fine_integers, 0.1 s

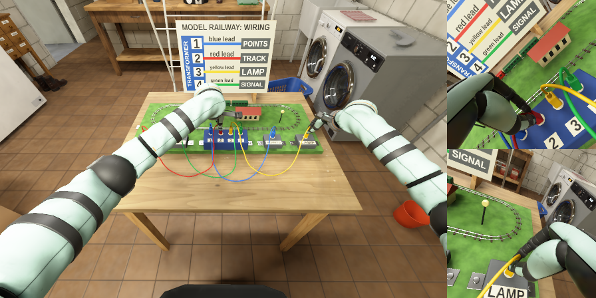R 658 -324 82, 14 35 -93, 93 -36 0, 0, tips 13 33 104, 14 46 105, 6 37 56. L 660 12 100, 0 -7 -100, -100 0 0, 0, tips 13 -29 104, 14 -46 105, 5 -37 58. Base. Head 0 40. Camera 152 -1 549, 66 0 -75, 0 -100 0
65786,-32406,8185,-23796,-16336,-4657,0,1345,3265,10396,1368,4622,10502,552,3667,5640,66013,1169,9956,21893,-21850,797,22,1318,-2883,10428,1435,-4615,10543,514,-3714,5789,0,0,0,18,7044

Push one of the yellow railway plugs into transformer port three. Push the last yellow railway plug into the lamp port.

65698,-32306,7882,-23785,-16324,-4652,26,1445,4465,9996,1568,3422,10002,552,3766,5540,66128,1161,9789,21884,-21844,778,0,1337,-3523,10240,1450,-3965,10333,512,-3712,5772,-10,5,5,24,7045
